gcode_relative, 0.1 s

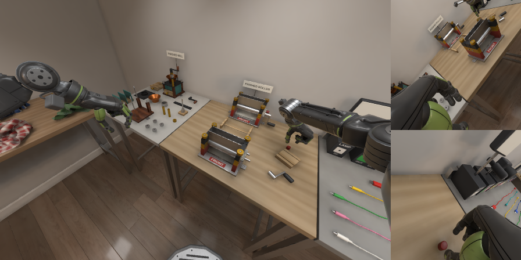R 600 -440 56, 0 0 -100, 1 -100 0, 17, tips 15 24 124, 15 70 125, 6 43 74, -10 40 66, -21 39 60. L 451 308 232, 0 0 -100, -64 77 0, 36, tips 15 -21 125, 24 -72 125, 6 -73 126, -10 -41 66, -21 -39 60. Base. Camera 107 7 548, 74 6 -67, 8 -100 0

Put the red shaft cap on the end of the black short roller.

T1 G91 G1 X-0.2 Y-0.2 Z-2.9 A0.0 B0.0 C0.0 S17.2
T2 G91 G1 X0.0 Y0.0 Z0.0 A0.0 B0.0 C0.0 S36.7
